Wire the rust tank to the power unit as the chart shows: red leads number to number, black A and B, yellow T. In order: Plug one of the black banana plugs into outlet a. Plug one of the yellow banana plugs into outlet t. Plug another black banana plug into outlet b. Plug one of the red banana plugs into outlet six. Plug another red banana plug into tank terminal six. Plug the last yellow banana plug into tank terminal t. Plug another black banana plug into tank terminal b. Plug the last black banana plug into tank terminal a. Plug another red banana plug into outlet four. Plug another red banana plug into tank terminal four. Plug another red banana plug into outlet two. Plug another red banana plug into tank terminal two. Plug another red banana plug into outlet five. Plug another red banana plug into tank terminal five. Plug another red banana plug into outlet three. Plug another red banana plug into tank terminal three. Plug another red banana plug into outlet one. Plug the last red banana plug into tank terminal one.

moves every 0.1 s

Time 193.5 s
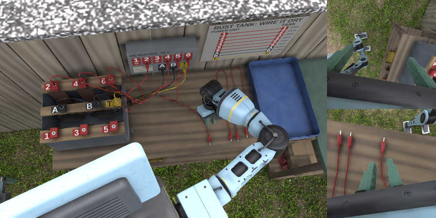C572 R558805331512590459410492457022e598731296 L370747247500600500490500599110e338712180

R506534486491528491500
R504529488492524492500e494504507
R502520492494516494500e494502507
R501511496497510497500e496501505
R500505499499504499500
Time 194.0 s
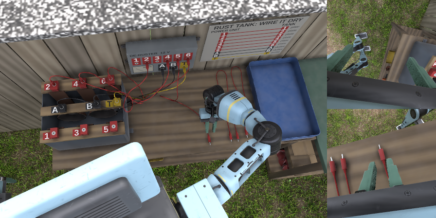C572 R560817327505584446401500489022e595733300 L370747248500600500490500599110e338712180

hold
hold
hold
R500508492500497500500
R501516486500494500500
R502520485500494500500
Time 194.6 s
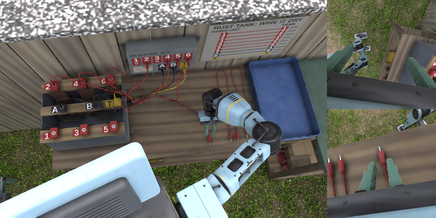C572 R560820324508584446401500486022e595734300 L370747248500600500490500599110e338712180

R501520488500496500500
R500517493
R500512497
hold
R500501500
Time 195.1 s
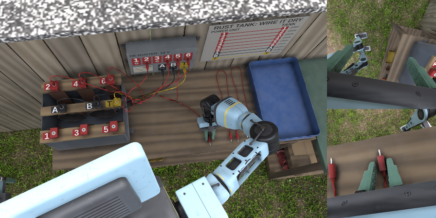C572 R560828320510584446402500482022e594736301 L370747248500600500490500599110e338712180

hold
hold
R500500500500500500478
hold
hold
hold
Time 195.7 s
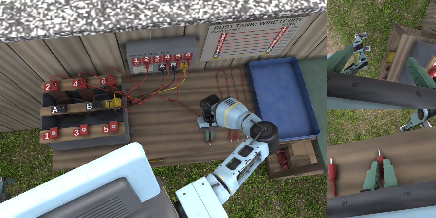C572 R560828320510584446402500482011e594736301 L370747248500600500490500599110e338712180

R500497500
R500492500
R499483500500499502500
R498471500500498504500
R495460500501495509500
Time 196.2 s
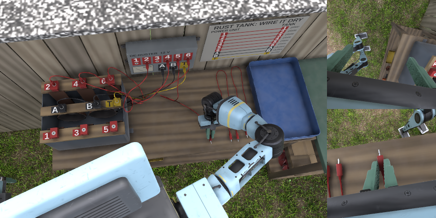C572 R559818320507585447402495480011e597734297 L370747248500600500490500599110e338712180

R490451500502492514500
R484447499502491517500
R478446499502491518500
R473449499503490518500
R467451500504490518500
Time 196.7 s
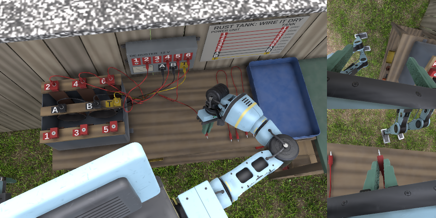C572 R548790320488587452414467462011e604730288 L370747247500600500490500599110e338712180

R463453500504490518500
R460455499504491517500
R457457500505491516500
R454459500506491516500
R453462499507491516500
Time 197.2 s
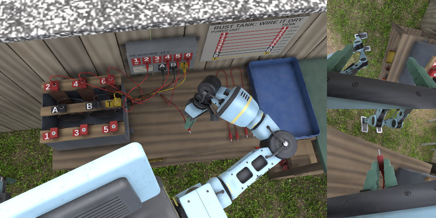C572 R527768320472586457433450445011e601727292 L370747247500600500490500599110e338712180

R452465499508492516500e488492518
R450466500508492516500e485490520
R449469500509492515500e483488521
R447472500510492515500
R446474500511492516500
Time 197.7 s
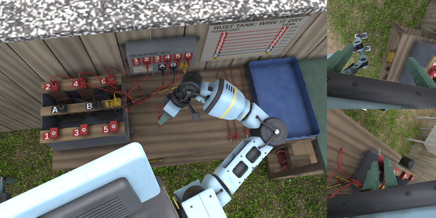C572 R497748319452581465462445426011e592722303 L370747248500600500490500599110e338712180

R444477500512492516500
R443481500513491516500
R441486500515491518500
R442493500518491519500e475496517
R445503500521491519500
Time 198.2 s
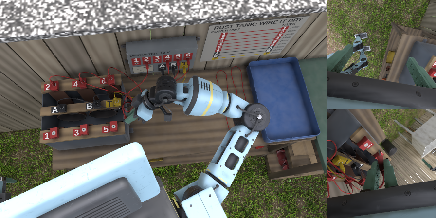C572 R465741319433571477492463408011e577719315 L370747248500600500490500599110e338712180

R451513501522491519500
R461524501522492518500
R474532502520494515500
R485535502516496512500
R492532503511497507500
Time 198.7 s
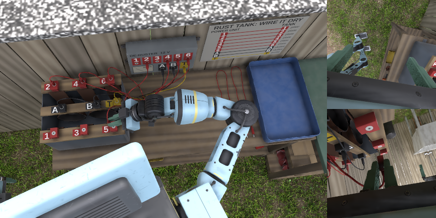C572 R449755319418556490510497401011e572726319 L370747248500600500490500599110e338712180

R496526504505499503500e501509500
R497518504502500501500
R498511502
hold
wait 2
R501501501
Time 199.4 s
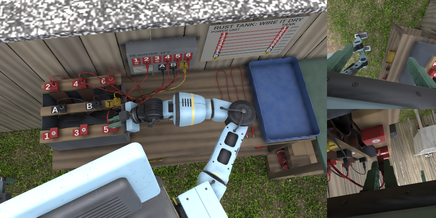C572 R448761320417555491511500401011e571729319 L370747247500600500490500599110e338711180

R502502501
R503502501
R504503501
R504504501499500500500
R504504500
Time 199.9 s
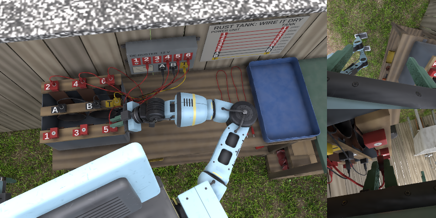C572 R449763320417555491511500401011e572730318 L370747247500600500490500599110e338711180

R503504500
R502505500
R501506500
R500506501
R500506501
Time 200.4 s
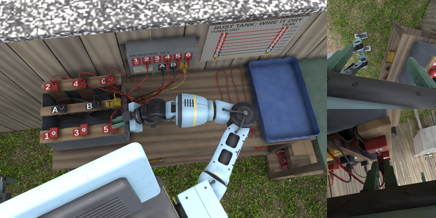C572 R450765320417554491511499401011e573731318 L370747247500600500490500599110e338711180

R500507500
R501507501
R501508501
R500508501
R500509501
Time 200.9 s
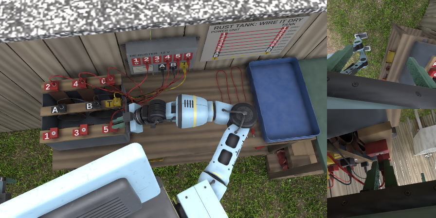C572 R450767320416553490511500401011e573733317 L370747247500600500490500599110e338711180

R500511501
R500513501
R501514501
R501512501
R501513501
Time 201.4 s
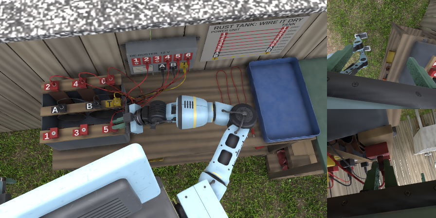C572 R450768320415552491511500401011e574734317 L370747247500600501490500599110e338711180

R500501501500500500500
hold
R500501501500500499500
hold
hold
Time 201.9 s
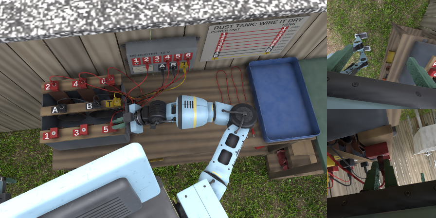C572 R450768320415552490511500401011e574734317 L370747247500600500490500599110e338712180

hold
R500499501
R500498501
R500497501
hold
hold
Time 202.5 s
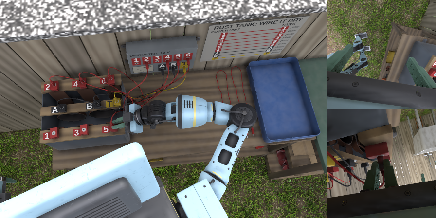C572 R450768320416553490511500401011e573734317 L370747248500600500490500599110e338711180

R500500500500500500500
hold
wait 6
R500500500500500500511
hold
hold
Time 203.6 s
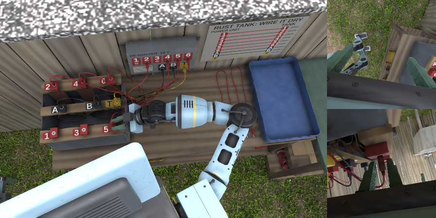C572 R450768320416553490511500401022e573733317 L370747248500600500490500599110e338711180

hold
R501499500
R504495501
R509490501
R515483502499501499500
R521475502497503497500
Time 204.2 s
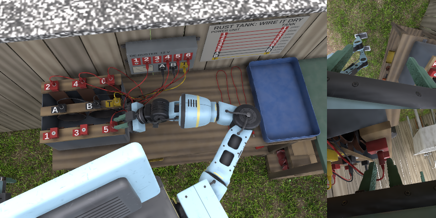C572 R454764321416553491510499401022e577732315 L370747248500600500490500599110e338711180

R527468503494507493500
R532465504491511488500
R540468505488513485500
R547474506487514484500
R554483507487514484500
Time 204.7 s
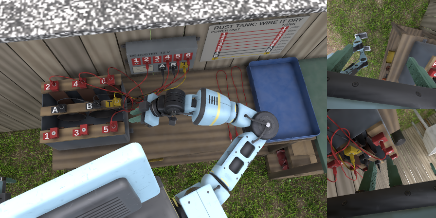C572 R474747324428569496488482402022e587724307 L370747247500600500490500599110e338711180

R557492507487513484500
R558500507488512485500
R558506508488512486500
R558512508489512486500
R557516507489511486500
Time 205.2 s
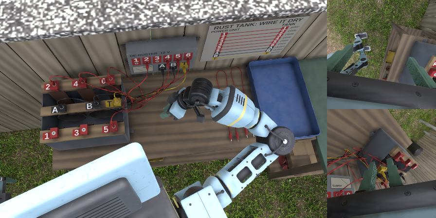C572 R505748328447585494459468414022e599724295 L370747247500600500490500599110e338711180

R557520507490511487500
R556522507490511487500
R555525506490510487500
R554527506490510488500
R552529505491510488500e509505486
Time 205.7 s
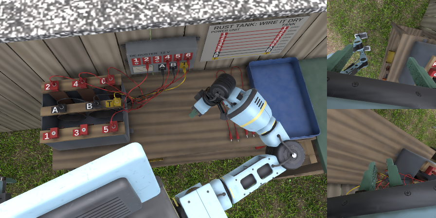C572 R535760331466593486436466432022e606726284 L370747247500600500490500599110e338711180

R550531505491510488500e507505489
R549533504491510488500e505504492
R548534504491510488500e504502494
R545536503491510487500e502501498
R544538502490510487500e499501502
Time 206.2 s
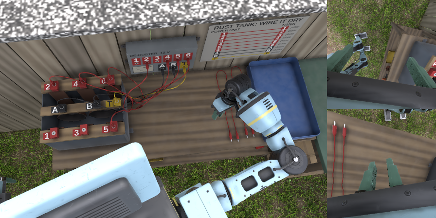C572 R562778333483595474417472451022e608728279 L370747247500600501490500599110e338711180

R541541501490511487500
R538543500490511487500
R534545499489512486500
R530547498489512485500
R522545496490512486500
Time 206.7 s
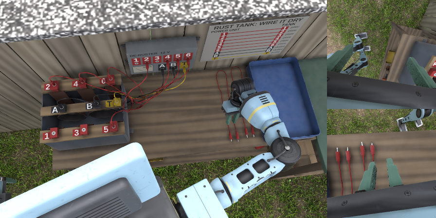C572 R582802333499590456404487476022e604730286 L370747247500600500490500599110e338712180

R515539495491510487500
R508528496494507491500
R504517497496505494500
R502508499
hold
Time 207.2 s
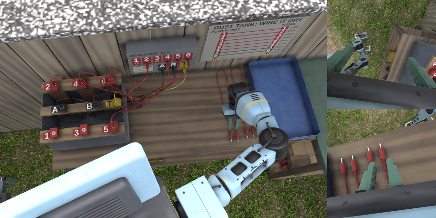C572 R587816331506584446401500489022e599733294 L370747248500600500490500599110e338712180

hold
R499500499
R500505495
R501512490500499500500
R501517486500498500500
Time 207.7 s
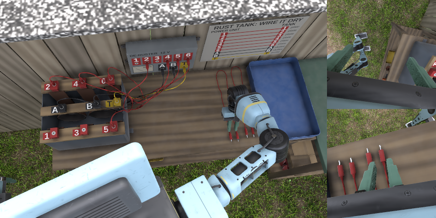C572 R587819328506584446401500488022e600734293 L370747248500600500490500599110e338712180

R500519485500498500500
R500518489
R501514494
R501511497
R500508499
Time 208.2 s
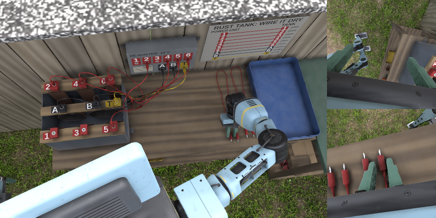C572 R587828324507584446401500487022e600735293 L370747248500600500490500599110e338712180

hold
hold
R500500499
hold
R500500500500500500478
hold
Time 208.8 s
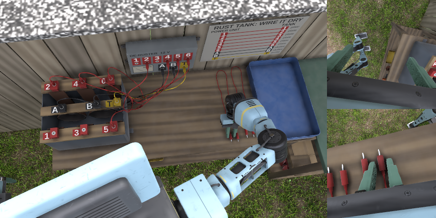C572 R587828324507584446401500487022e600735293 L370747247500600500490500599110e338712180

hold
hold
R500499500
R500495500
R500489500500499501500
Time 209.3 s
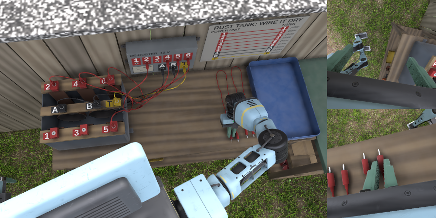C572 R587826324507584446401500486011e600735293 L370747248500600500490500599110e338712180

R499479500502496502500
R498471500503491503500
R494466501505484505500
R489464503507477508500
R484464504508473508500
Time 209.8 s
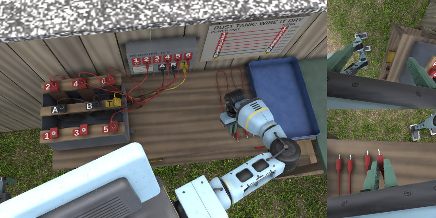C572 R583809325512590458409493458011e606730284 L370747248500600500490500599110e338712180

R478465506508472507500e507498486 Le499500500
R473467508507471507500
R469467509507470507500
R465469510506470506500
R463470512505470505500
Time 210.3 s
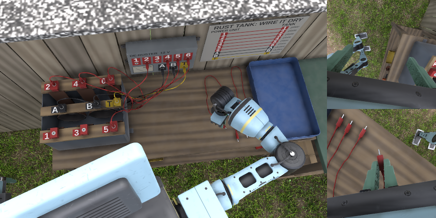C572 R567791330519596480447493415011e607728281 L370747247500600500490500599110e338712180

R461472513505470505500
R460473514505470506500
R459474515505470506500
R458476516506471505500
R458478517506471505500
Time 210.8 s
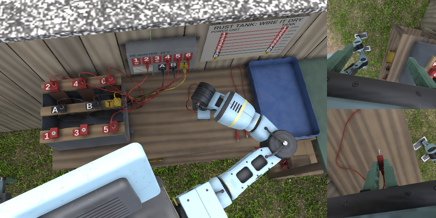C572 R544777337515599501502500400011e601727292 L370747247500600500490500599110e338712180

R457479518506470506500
R458481519507470506500
R460483520508471506500
R461485521508471506500e484493517
R462487521509471506500
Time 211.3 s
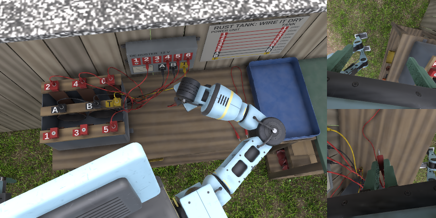C572 R524768347501598517550514415011e592725303 L370747248500600500490500599110e338712180

R464488522511472506500
R466491524512472506500 L500500500
R468493525514473506500
R471495525515474506500
R475498526517474506500
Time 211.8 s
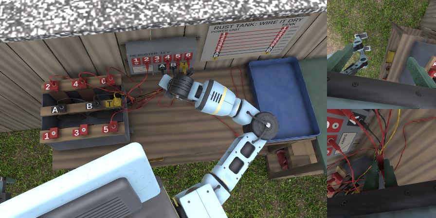C572 R504763361475590536584539463011e587725308 L370747248500600500490500599110e338712180

R479501528518475506500
R484504529519478505500
R488506529518481504500
R490506528514486503500e499502501
R492504525509492502500
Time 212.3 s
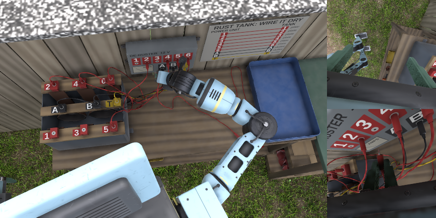C572 R495764377454574548587550507011e587728308 L370747248500600500490500599110e338712180

R494502518
R496502511
R498500506
hold
hold
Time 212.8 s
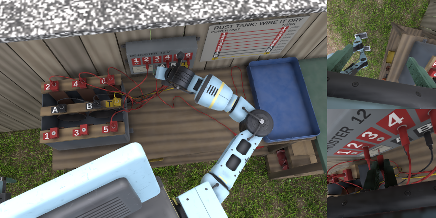C572 R494765381453573549586550509011e584728310 L370747248500600500490500599110e338712180

hold
hold
hold
R501500502
R503500503
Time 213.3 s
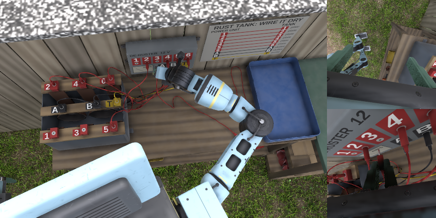C572 R494765382453573549586550509011e584728310 L370747248500600500490500599110e338712180

R503500504
R503500505
R503499505
R502499505501500500500
R501500505
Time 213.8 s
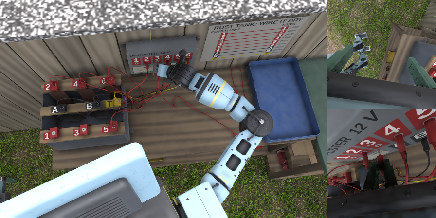C572 R496765384453573550586550509011e584728310 L370747248500600500490500599110e338712180

R500500505
R499500506
R499500506
R499500505
R500499506
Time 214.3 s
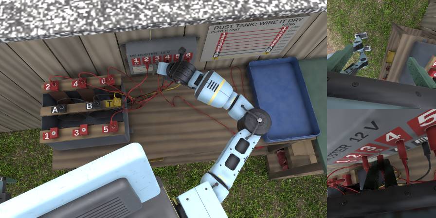C572 R495765387453573549586549509011e582728312 L370747247500600500490500599110e338712180

R500498507
R500498508
R499499509
R499499509
R499499511
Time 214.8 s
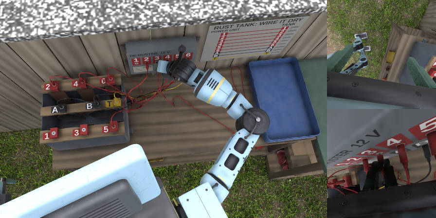C572 R495765388453574548587549509011e581728313 L370747247500600501490499600110e338712180

R499499512
R499499513
R499499513
hold
R500499502501501501500
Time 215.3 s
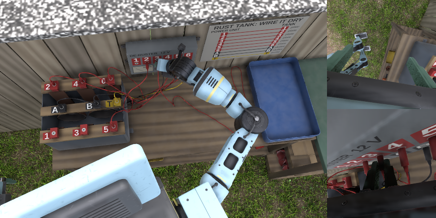C572 R495765389453574548587549509011e580728313 L370747247500600501490499599110e338712180

hold
hold
hold
R500499502501500500500
hold
R500498502502501501500
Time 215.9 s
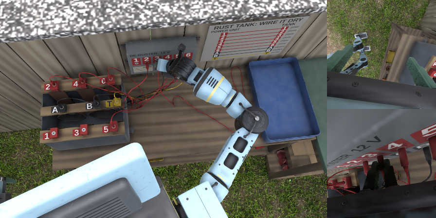C572 R495765389453574548586549509011e580728313 L370747247500600500490500599110e338712180

R500498500
R501498499
hold
hold
R500499499
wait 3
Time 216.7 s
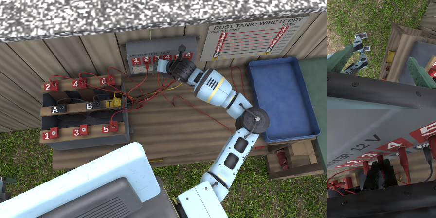C572 R495765389452573549586550509011e581729313 L370747248500600500490500599110e338712180

R500500500
hold
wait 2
R500500500500500500511
hold
hold
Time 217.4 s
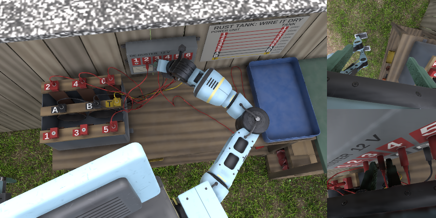C572 R495765389452573550586550510022e581729313 L370747248500600500490500599110e338712180

hold
hold
R502497497
R504493493
R508487488499501500500
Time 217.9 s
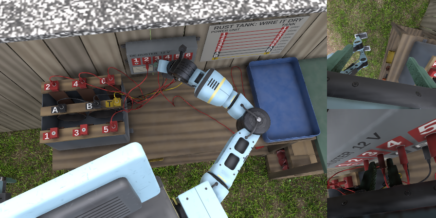C572 R496764388452573550586550510022e582728312 L370747248500600500490500599110e338712180

R512482483496503500500
R515480481490508500500
R518480480483515500500
R522484479479519500500
R527489479478521500500
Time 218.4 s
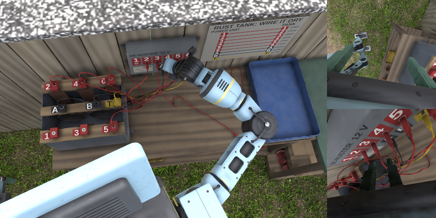C572 R504755379460581543586550486022e586725309 L370747247500600500490500599110e338712180

R532496478478523498500
R536501477479525497500
R539508476480526496500
R542513476481526495500
R545519476482526493500
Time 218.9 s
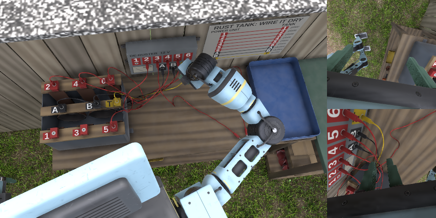C572 R525756365480596520565528429022e591724304 L370747248500600500490500599110e338712180

R546523476483526492500
R547527475484527491500
R548530475485527490500
R547533476487527488500
R546535477488526487500
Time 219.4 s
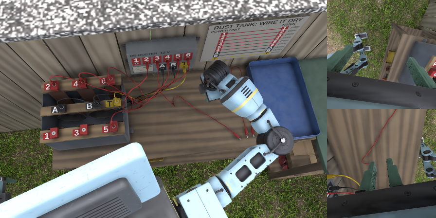C572 R551771352502600496522496403022e599727295 L370747247500600500490500599110e338712180

R545538477489526486500
R544539479491526485500
R541540479492526484500
R539541480493525482500
R535541482494524481500
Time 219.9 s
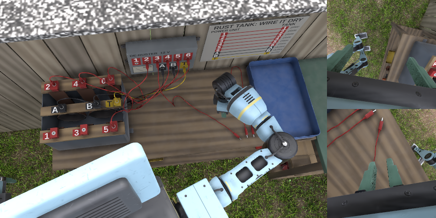C572 R572791341520595476475481405022e602729290 L370747247500600500490500599110e338712180

R531541483495524480500
R527540484497523479500
R522538486498522479500e489509516
R516531489498518482500e487508517
R509520494499512486500
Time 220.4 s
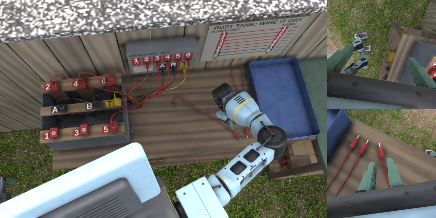C572 R588814332540579454429495429022e597734297 L370747248500600500490500599110e338712180

R504512497500507492500
hold
hold
R500500499500499500500
R503505495500497500500
